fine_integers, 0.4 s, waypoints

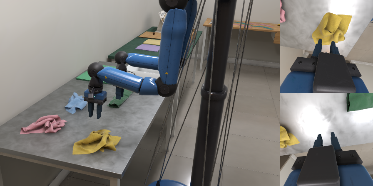R 392 -58 937, 4 0 -100, -2 -100 0, 30. L 409 242 955, 4 0 -100, -100 0 -4, 30. Base. Camera -131 1430 1612, 24 -89 -38, -96 -28 4
39171,-5800,93738,31374,-281,598,3049,40904,24226,95546,-21967,22050,-465,2992,0,0,0

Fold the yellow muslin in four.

36998,-3156,93180,30532,7187,531,3049,39184,25737,95714,-21916,22000,-542,2992,0,19,2
